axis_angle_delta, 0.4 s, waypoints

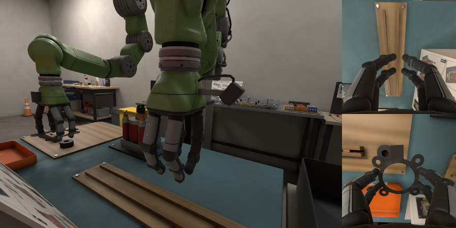R 442 -167 80, 0 1 -100, -9 100 1, 82, tips 18 -50 147, 18 48 146, -18 48 146, -18 -49 146. L 463 300 126, 0 0 -100, 100 -1 0, 12, tips 18 14 147, 18 -14 147, -18 -14 147, -18 14 147. Base. Camera 682 432 263, -82 -54 -20, -55 83 3

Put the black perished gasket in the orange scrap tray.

right position: 6.4 -7.1 -0.8; rotation: -0.06 0.05 -1.00 6.6; gripper: 6.7; thumb: 0.0 0.2 0.0; index: 0.0 -0.6 0.0; middle: 0.0 -0.5 0.0; ring: 0.0 0.6 0.0
left position: 0.0 0.0 0.0; rotation: 0.08 1.00 -0.04 0.1; thumb: 0.0 0.0 0.0; index: 0.0 0.0 0.0; middle: 0.0 0.0 0.0; ring: 0.0 0.0 0.0
base: 0.0 0.0 0.0
